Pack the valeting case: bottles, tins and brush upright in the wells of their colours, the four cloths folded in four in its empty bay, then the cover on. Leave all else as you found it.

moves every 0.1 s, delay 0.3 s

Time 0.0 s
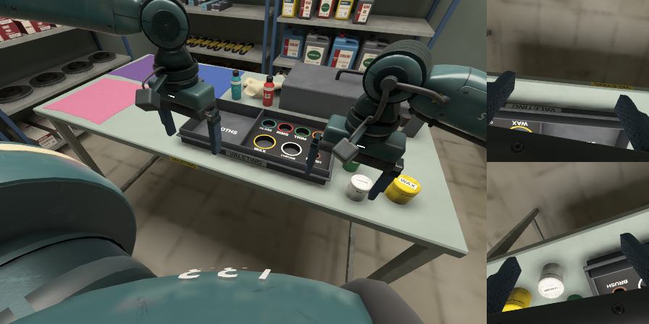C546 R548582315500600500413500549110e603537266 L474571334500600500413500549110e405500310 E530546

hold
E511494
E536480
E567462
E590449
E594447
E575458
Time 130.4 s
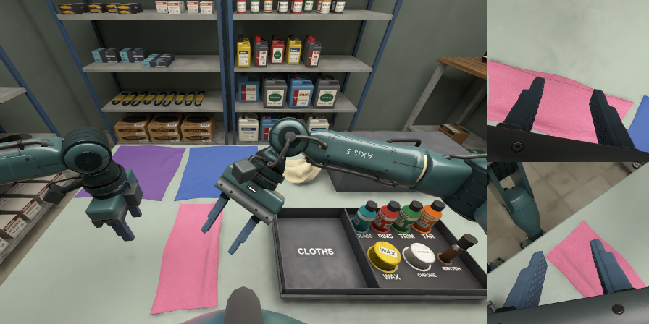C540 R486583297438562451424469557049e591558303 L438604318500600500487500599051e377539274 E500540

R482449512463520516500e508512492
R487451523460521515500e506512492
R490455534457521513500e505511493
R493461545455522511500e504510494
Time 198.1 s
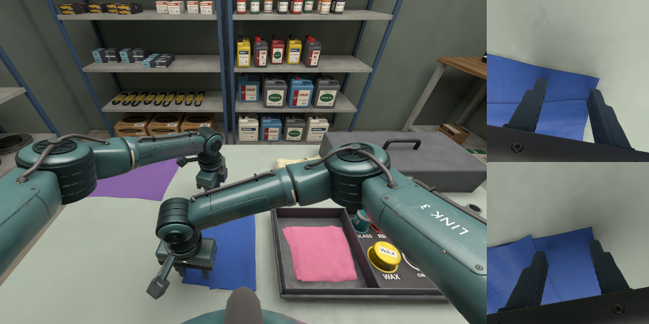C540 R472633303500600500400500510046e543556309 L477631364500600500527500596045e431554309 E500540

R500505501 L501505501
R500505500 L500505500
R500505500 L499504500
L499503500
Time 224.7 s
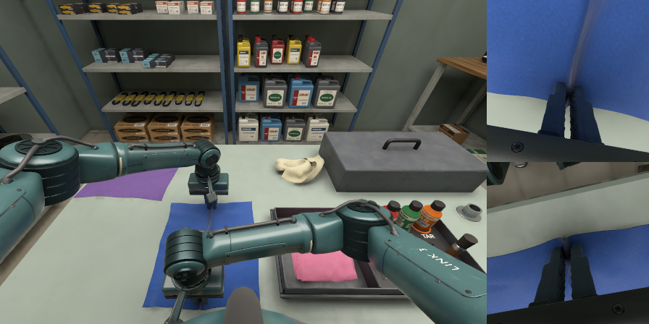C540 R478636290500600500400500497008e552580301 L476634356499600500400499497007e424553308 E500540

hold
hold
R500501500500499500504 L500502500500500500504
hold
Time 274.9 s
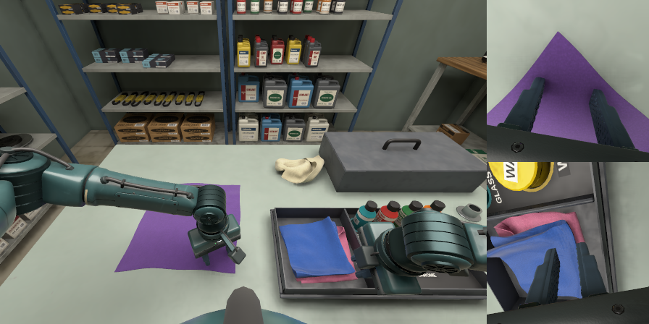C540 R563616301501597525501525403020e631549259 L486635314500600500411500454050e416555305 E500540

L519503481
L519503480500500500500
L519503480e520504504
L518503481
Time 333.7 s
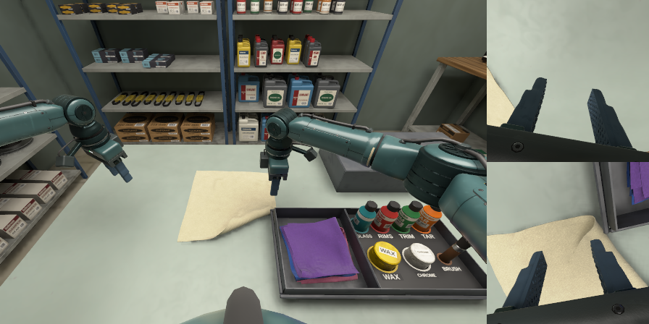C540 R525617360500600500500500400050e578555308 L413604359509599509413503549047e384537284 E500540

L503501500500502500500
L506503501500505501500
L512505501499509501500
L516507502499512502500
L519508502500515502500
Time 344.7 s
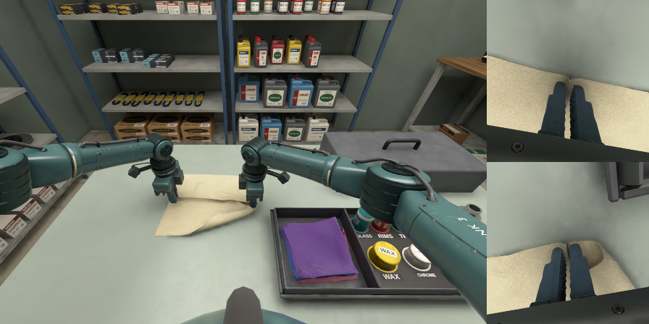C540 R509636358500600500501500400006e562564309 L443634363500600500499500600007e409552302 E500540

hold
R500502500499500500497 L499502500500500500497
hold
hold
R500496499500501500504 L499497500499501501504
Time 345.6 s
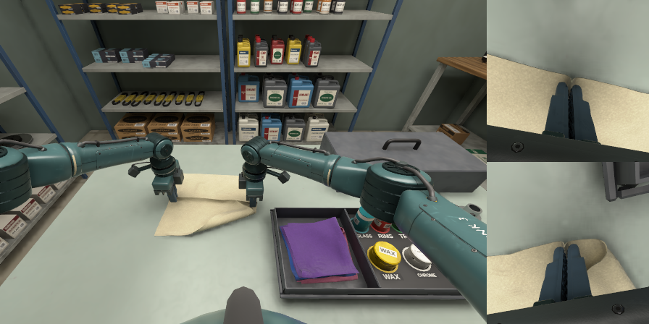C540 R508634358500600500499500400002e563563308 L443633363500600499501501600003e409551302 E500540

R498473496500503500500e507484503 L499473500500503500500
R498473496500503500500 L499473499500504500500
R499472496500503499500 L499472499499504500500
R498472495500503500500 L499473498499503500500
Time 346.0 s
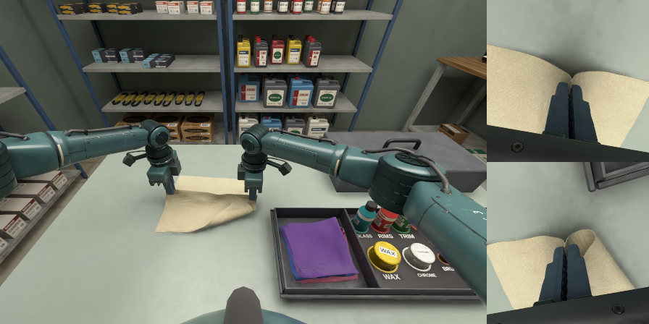C540 R508623357500600500494500400002e566558310 L443621363500600500506500600003e405545301 E500540

R497473493500504500500e503495501 L498473498500503500500e495484497
R495473488499506500500e504489501 L497473498500505500500
R494473484499507500500e504483502 L496473499500507500500
R494473482500507500500 L496473499499508500500
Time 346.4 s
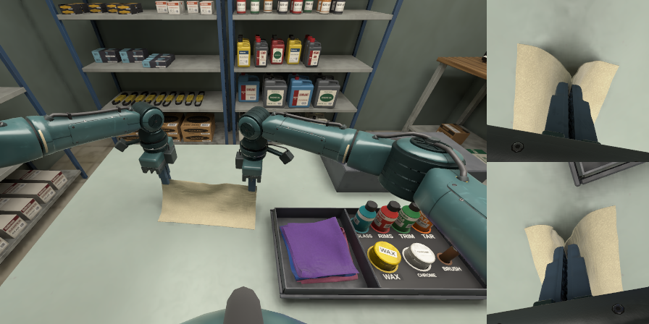C540 R507611354500600501489501401002e568553311 L442609362500600500511500599003e403539300 E500540

R493474480500508500500 L496474498499508500500
R492475480500508500500 L497475498500507500500
R492477482500507500500 L497477497500506500500
R494483487499505500500 L497482498500505500500
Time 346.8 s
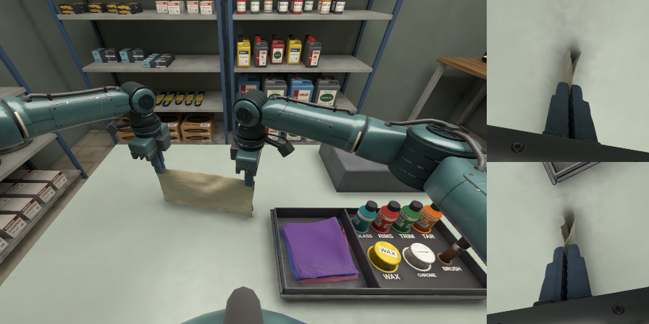C540 R504599347500600501478501402002e570547311 L441597361500600499522501597003e401534298 E500540

R496489491499503500500 L498489499500504500500
R498495495 L499494500
L500498500
hold
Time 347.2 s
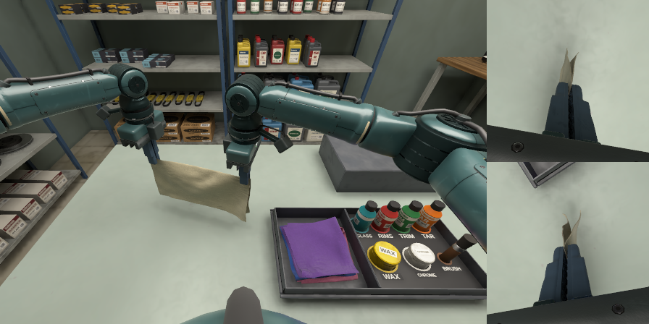C540 R501591341500600500470500405002e570544311 L439590360500600500530500595003e400531297 E500540

R500500501
hold
hold
hold
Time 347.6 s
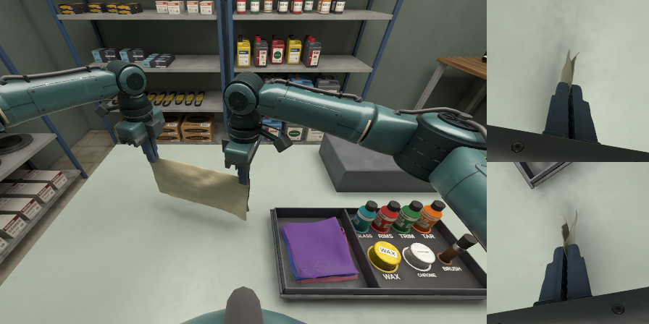C540 R501591340500600500470500405002e570543311 L439589360500600500530501595003e400531297 E500540

hold
hold
hold
hold
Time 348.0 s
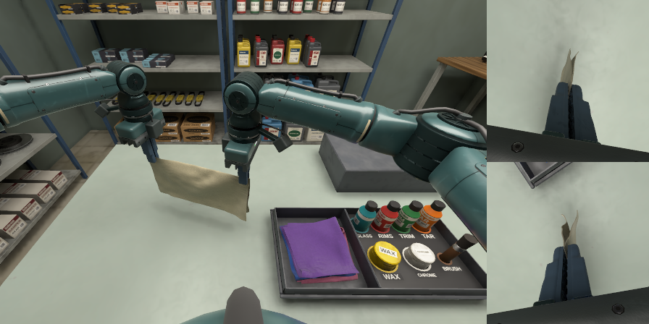C540 R501591340500600500470500405002e570543311 L439589360500600500530501595003e400531297 E500540

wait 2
R498500496500503500500 L500500501500502500500
R497500492500505500500 L500500501500504500500
R495500488500507500500 L500500502499507501500
R493500485499508501500 L500500503499509501500
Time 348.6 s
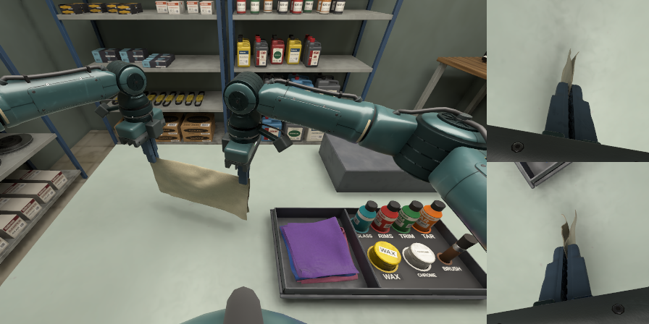C540 R501591340500600500470500405002e570544311 L439589360500600500530501595003e400531297 E500540

R492501483499509501500 L501501503499510500500
R491501482499510501500 L501501502500510500500
R490500482499511500500 L502500502500510500500
R490500482498511500500 L502500502499510501500
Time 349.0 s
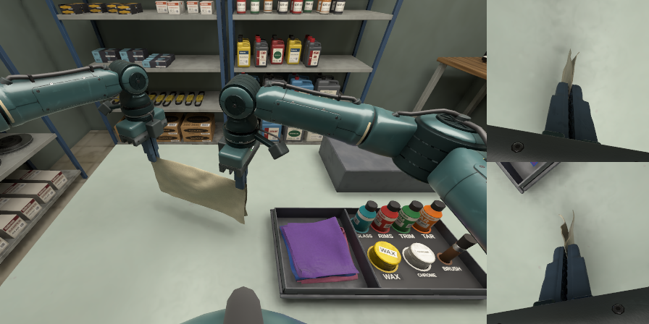C540 R499591335500600500460500409002e569545311 L439589361499600499541502591003e401531298 E500540

R491501483499510501500 L502501502499510501500e506497504
R490501483499510501500 L503501502499510500500
R489500483499510501500 L503500501500511500500
R489500483499510501500e493498501 L503500501500511501500
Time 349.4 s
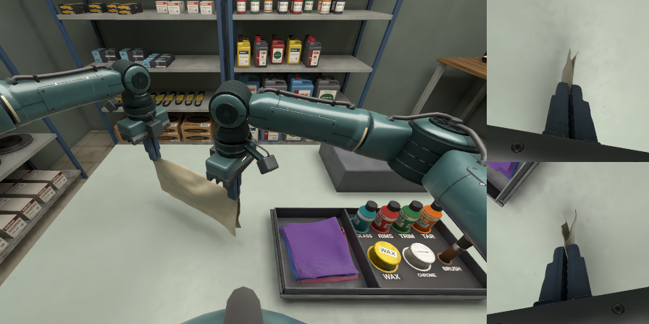C540 R495591327499600498445498416002e568546311 L440590362498600498554503584003e403531299 E500540

R489501484499510501500 L504500501499510501500
R489501485499510501500 L505500501499510500500
R488500485499510501500 L504500501499510500500
R487500485499510500500 L504500500500510501500
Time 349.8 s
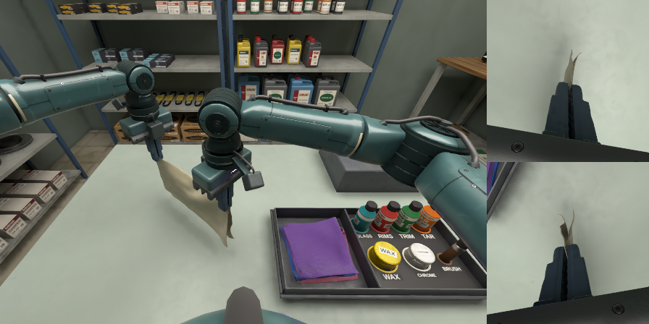C540 R490591320498600498433497425002e565546312 L442590363497600498567504575003e405531300 E500540

R487501485499510500500 L505501499500510501500
R487501485500510501500 L506501499499510500500
R487501486500510501500 L505501500499510500500
R487501487499510501500 L505501500499510501500
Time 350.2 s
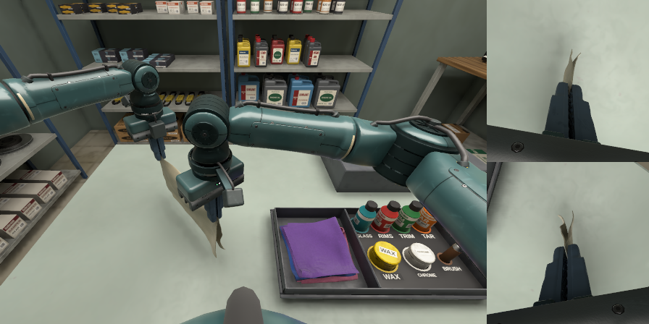C540 R485591313497600497423496436002e560546312 L444590363496600498577505564003e406532301 E500540

R487501488499510501500 L506502500500510501500
R487501489499510501500 L507501500500510501500
R487501489499510501500 L507501499499510501500
R487501490500510501500 L507501499499510501500e505498502
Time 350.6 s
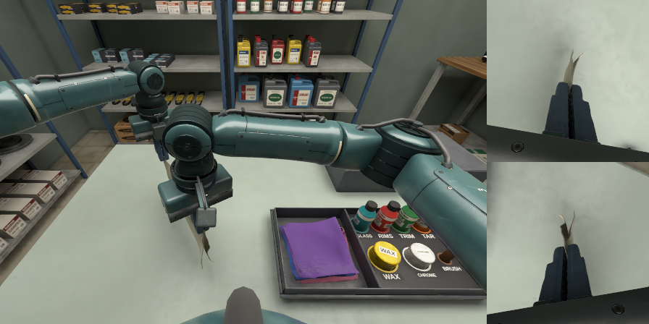C540 R479592307495600497414494449002e555547312 L446590363495600497586506551003e408532302 E500540

R486501491500510501500 L508502499500510501500e505496502
R486502491500510501500 L508501499500510501500
R486502491499510501500 L508501499499510501500
R486501492499510501500 L508501498499510501500
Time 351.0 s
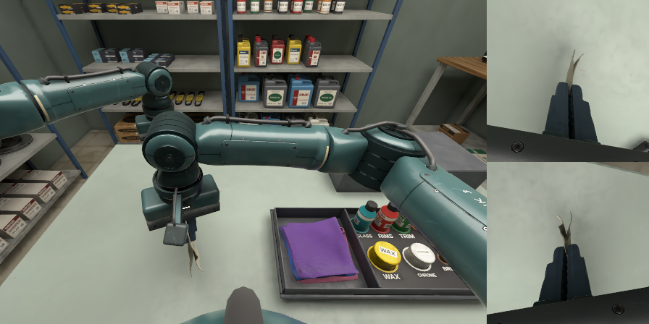C540 R473592302493600498408493463002e550548311 L449591363493600497592507538003e410531303 E500540

R486501492500510501500 L508502498500510501500
R486502493500510501500 L508502497500510500500
R486502494500510502500 L509502497500510500500
R487502494500510502500 L509502498500510501500
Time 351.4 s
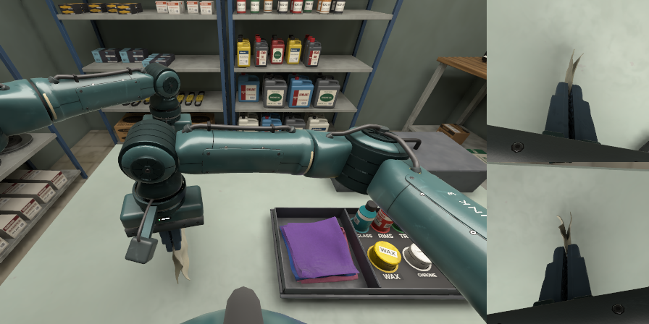C540 R467593299492600498403492477002e544549310 L452591362491600498597509523002e412531304 E500540

R488502495500510501500 L510502498500510501500
R489503496500509501500 L510504497500510501500
R495509497500506502500 L508509496500506502500
R502515497499503503500 L508515497500503503500
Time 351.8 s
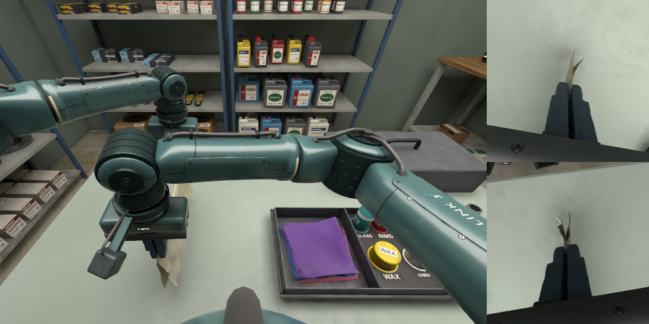C540 R461594296490599500401490492002e539550309 L456592361490599499599510508002e413532305 E500540

R509518498499501503500 L511518498500501503500
R515518499500500503500e519509502 L515518499500500503500
R517518500 L517518500
R518517500500500501500 L518517500500500501500
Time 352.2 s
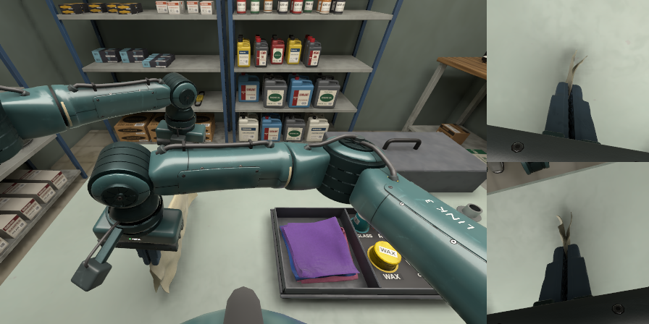C540 R460598295487599500401487500002e542554309 L460597360487599500599513500002e416534306 E500540

R519517500500500501500 L518517500500500501500
R519517500 L519516500
R519517500500500501500 L519517500500500501500e520507505
R518517500 L518517500e520507504
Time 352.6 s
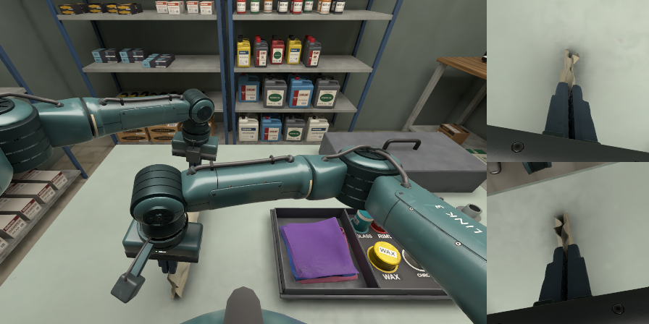C540 R468607294484599500401484500002e551558310 L468605359484599500599516501002e424538309 E500540

R518516500500500501500 L518517500501500501500e520509504
R518517500500500501500 L518517500501500502500
R518517500500500502500 L519517500
R519517501 L519516500500501501500
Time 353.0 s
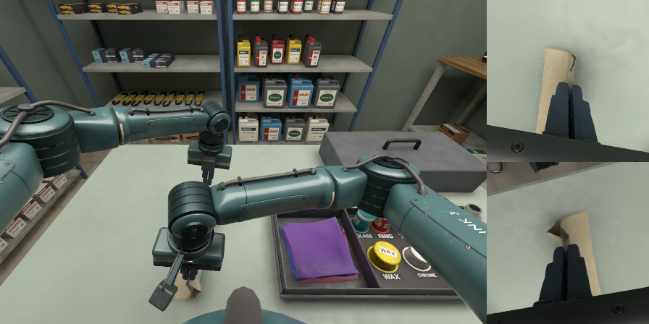C540 R476614295483599500401483500002e560562309 L476612359483598500598517501002e432542310 E500540

R519517500500500501500 L518517500500501501500
R518517500500500501500 L518517500500500501500
R518517500500500501500e521504494 L519517500500500501500
R519517500500500501500 L519517500
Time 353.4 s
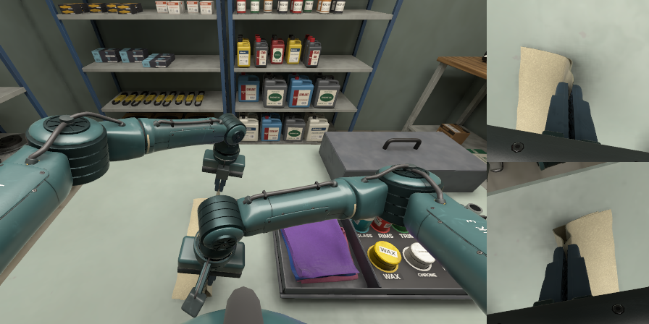C540 R484621295481598500402481499002e570566307 L484619359480598500598520500002e442547311 E500540

R519517500500500501500 L518516500501500501500
R517516500 L517516500500500502500
R513512501500500501500 L514512500
R510508501 L510508500
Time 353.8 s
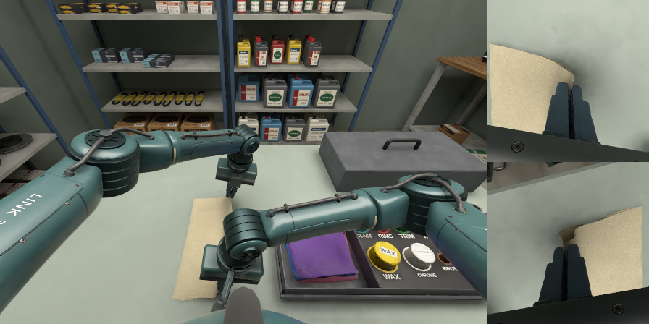C540 R492629295479598500402479499002e579569304 L492627360479598500598521500002e452553310 E500540

R505505500 L504504500501500500500
hold
hold
hold
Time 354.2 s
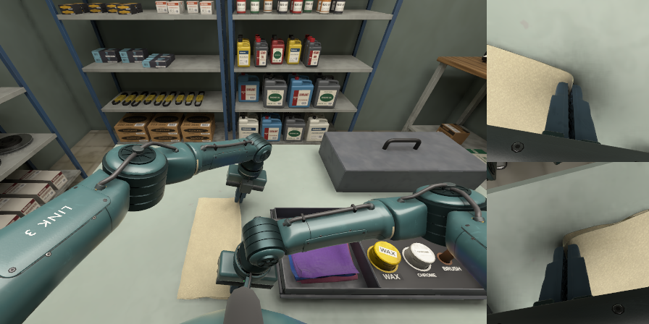C540 R497633295478597500403478499002e584570302 L497632360477597500597523501002e460556308 E500540

R500499500500500501518 L500500500500500500518
hold
R500500500
hold
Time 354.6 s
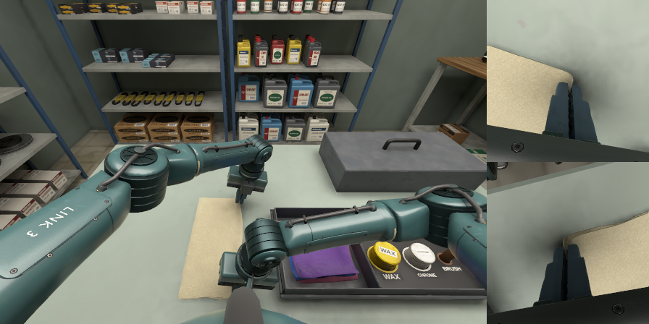C540 R497634295478598500402478499002e584570301 L497632359477597500597523501002e459556308 E500540

L501500500
R502499500 L503499500
R505498500 L505498500
R507496500 L507496500
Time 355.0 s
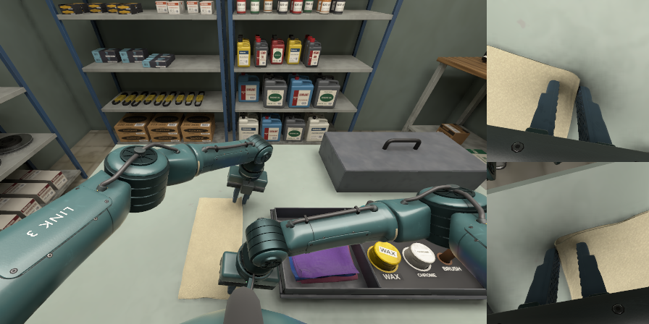C540 R497634295477597500403477499020e584570301 L497632359477597500597523501020e460556308 E500540

R509495500 L509494500
R510493500 L510492501
R510490500 L510490500
R509487500 L509487500
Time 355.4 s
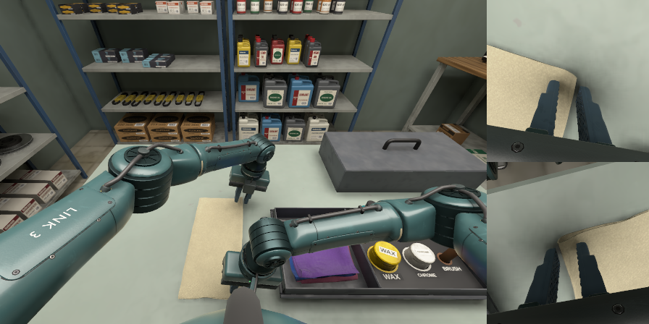C540 R500632295477597500403477499020e587569301 L500631359477597500597523501020e463556307 E500540

R507485500 L508485500
R505484500e505488502 L505484500
R503484500 L502484500
R501490500 L501490500
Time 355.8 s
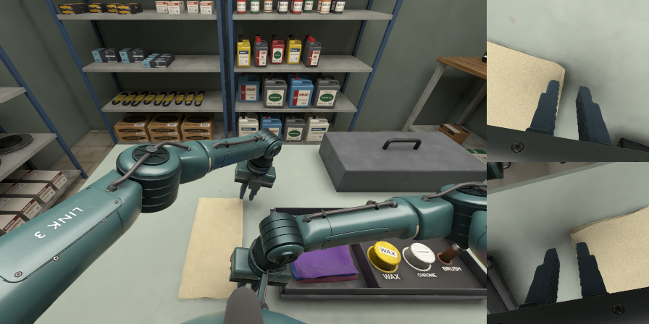C540 R504628295477597500403477499020e591566300 L504626360477597500597523501020e466553307 E500540

hold
R500500500
hold
L499500500
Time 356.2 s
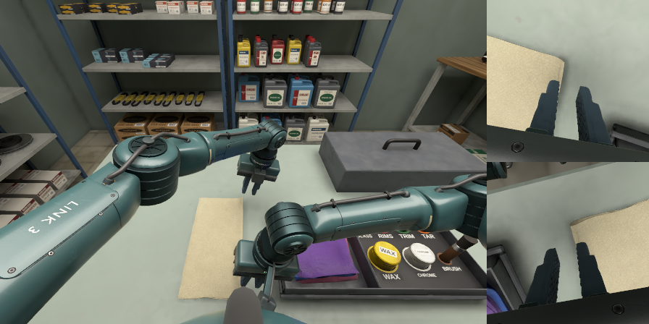C540 R505622295477597500403477499020e592563301 L505621360477597500597523501020e466551308 E500540

R500500502500498499500 L496500499500498500500
R501499503501496498503 L491500497500495499503e486494505
R501498505501492498500 L484499495501492498500
R501498507501488497503 L478499493501488497500
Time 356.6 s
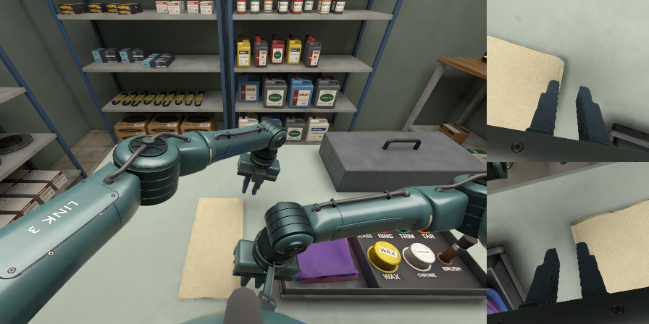C540 R505622295477597500403477498020e592563301 L504621359477597500597523502020e464551308 E500540

R501498510502486496500 L475498491501486496500
R501498510502485496503 L472498490502485496505
R502498510502484496500 L470498489502484496500
R502498510502484496500 L471498489501484496500
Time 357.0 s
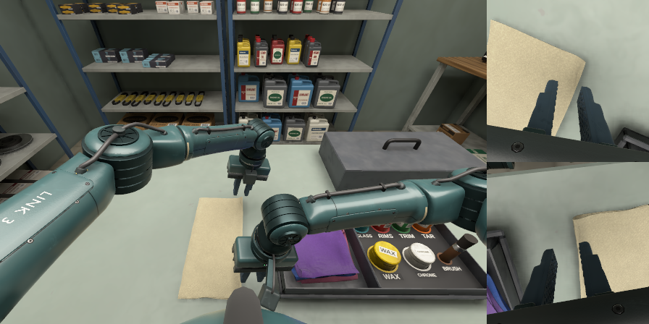C540 R505621298482598499403482482026e590560303 L496620356481598498597519518023e450548311 E500540

R502498511502484496500 L472498490501484496500
R502498511502484496505 L471498490501484496505e462492494
R502498511502484496500 L470498490502484496500e462493492
R501498511502484495503 L471498490502484497503e465496491
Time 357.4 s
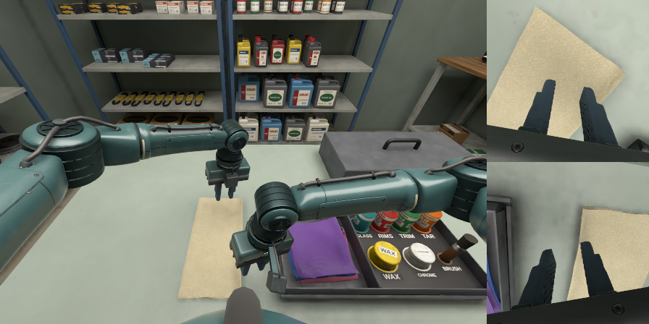C540 R506621303488599498410488459029e587557305 L483619352488599497590512541028e431546310 E500540

R500499511502484495500 L472498490501484496500e466498489
R500499511502485496503 L472497491501484496503
R500499511502485496500 L474498490502484496500
R499500511502484496500 L479501487501484497500
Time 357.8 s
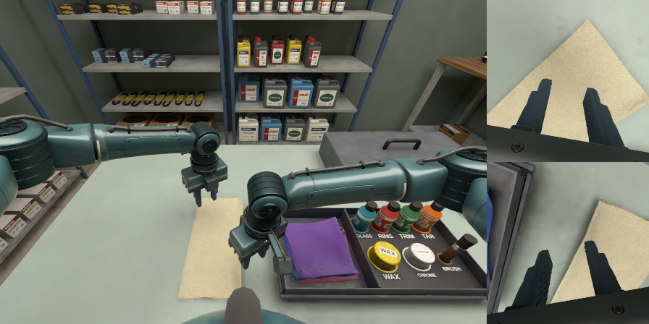C540 R507620307495600498422495438037e583553307 L470618348494600498578506562036e415544306 E500540

R498501512501484498500 L485502488501484498500
R497502513500484499504 L492502489501484498504
R496502514500483500500 L497503489500484499500
R495503514501483500500 L499504489500484500500
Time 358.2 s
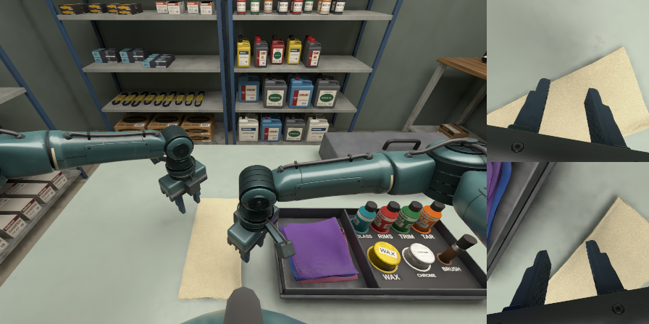C540 R506620312500600500438500421040e580552308 L461618343499600500561501579039e404544300 E500540

R495504514501484500500 L501504488500484500500e497500498
R494505513500484500503 L503504487500483500503e498498499
R493505513500483500500e490498503 L505505487500483500500
R493505514500483500500 L506505487500484500500
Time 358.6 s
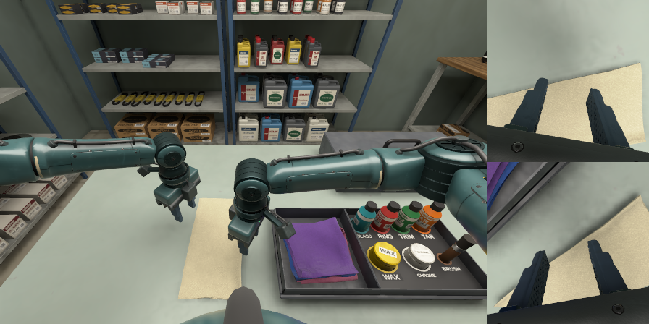C540 R504622318500600500460500408044e577552309 L460620338500600500540500592043e400545298 E500540

R493504514501484500500 L506505488500484500500
R493506512500484500503 L506506489500484500504
R494506510500486500500 L506506490500486500500
R495506507500489500500 L505506493500489500500
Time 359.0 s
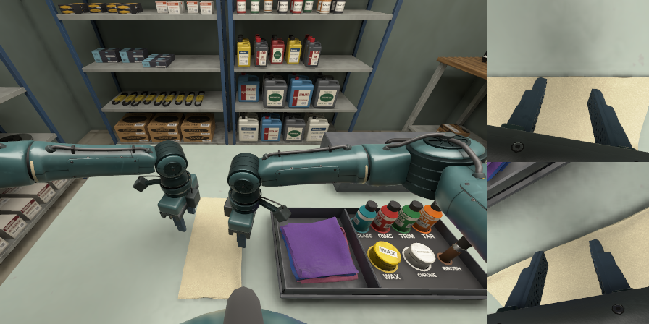C540 R501623324500600500484500401047e573551310 L463622332499600500516500599046e400545298 E500540

R495509505500494500500 L505509495500494499500
R493513504 L507512496
R493514502 L507513498
R494511501 L506512499
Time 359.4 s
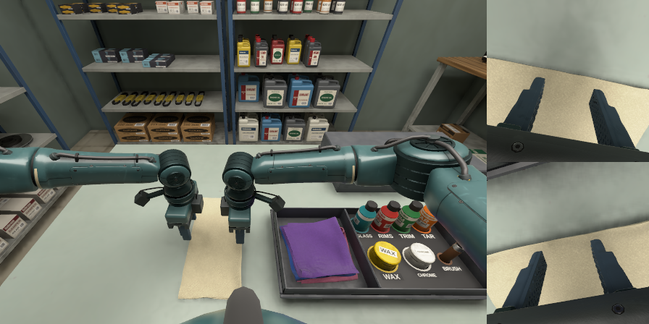C540 R499626328500600500500500400050e569553310 L465625329500600500500500600050e401547298 E500540

R496506500 L503507500
R499502500
L500500500
hold
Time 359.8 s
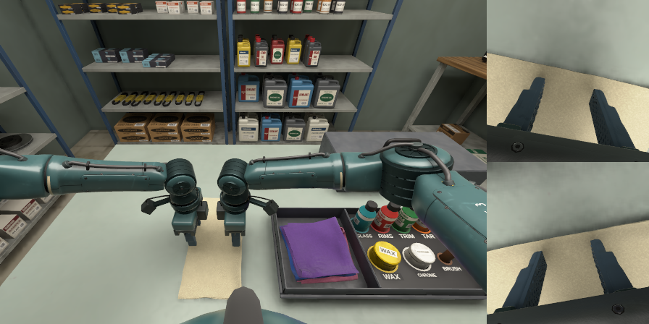C540 R496631328501600499500499400050e566556310 L467630328500600500500500600050e403550299 E500540

R500501500 L500501500
R500504500501500500500 L500504500
R499507500 L501507500
R499508500500499501500 L501508500
R500507501 L500507500500499500500
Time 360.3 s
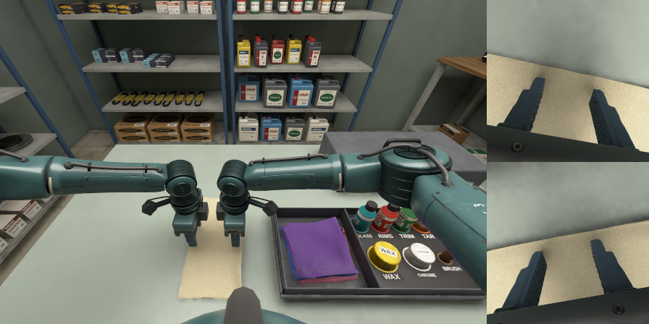C540 R496632328500600500500500400050e566556310 L467630329500600500500500600050e403550299 E500540

R500506501 L500506500
R500505500 L500505500
R500504500 L500504500
R500504500 L500504500
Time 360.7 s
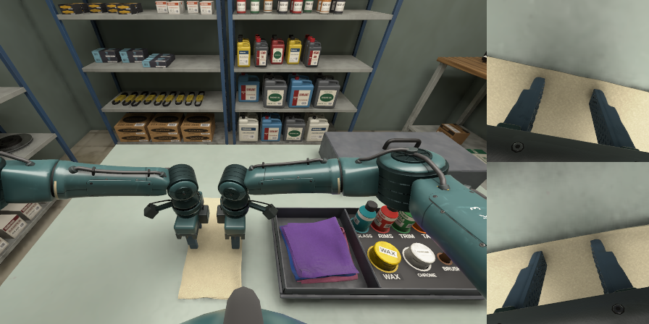C540 R496635329500600500501500400050e565558310 L468633329500600500499500600050e404552299 E500540

hold
hold
R500502500500500500493 L500503500500500500493
L500502500
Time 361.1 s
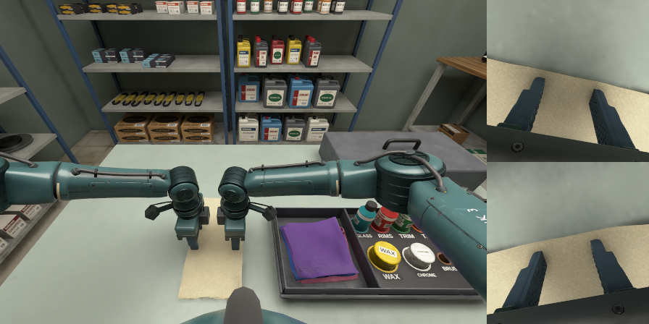C540 R496636329500600500501500400050e565559310 L468634329500600500499500600050e404552300 E500540

hold
R500502500500500500493 L499502500500500500493
hold
R500502500500500500497 L499502500500500500496
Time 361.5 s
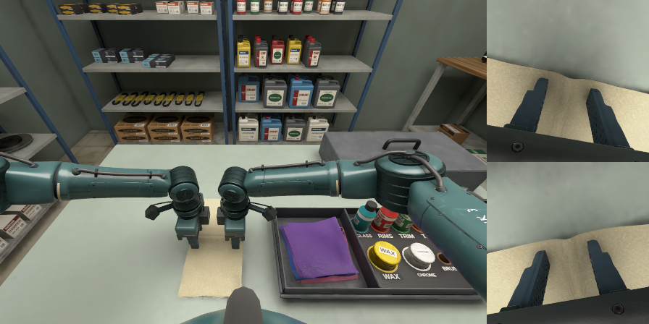C540 R496636329500600500501500400043e565559310 L468634329500600500499500600044e404552300 E500540

hold
R501502501501500499493 L499502500500500500493
hold
R500502500500500500497 L499502500500500501497
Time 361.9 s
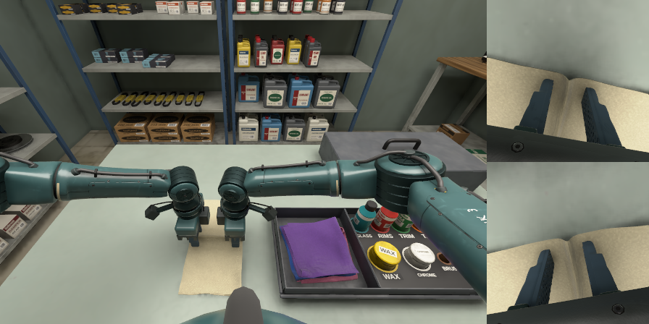C540 R496636328499600500501500400033e565559310 L468634329500600500499500600033e404552300 E500540

hold
hold
hold
R500502500500501500493 L500502500500500500493
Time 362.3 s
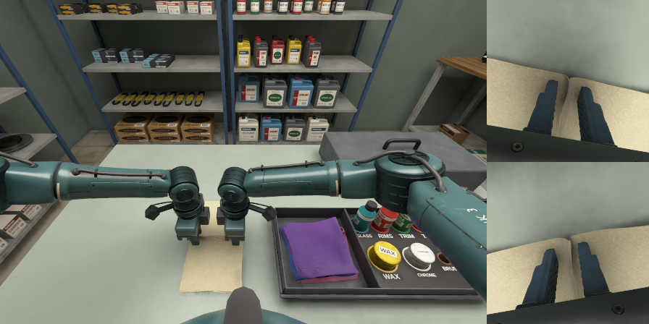C540 R496636329500600501501501400023e565559310 L468634329499600500499500600023e404552300 E500540

hold
R501502500500500500500
hold
R500502500500500500493 L499502500499500500493
